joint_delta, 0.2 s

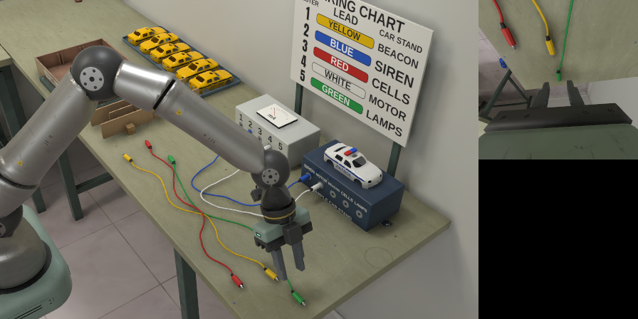R joints 17 38 -29 91 -1 42 56, 487 -420 71, -2 -37 -93, 100 -6 0, 35. Torso joints 419. Camera -21 -924 919, 47 63 -62, 80 -60 0

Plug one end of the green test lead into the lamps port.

R503505502499501496498500
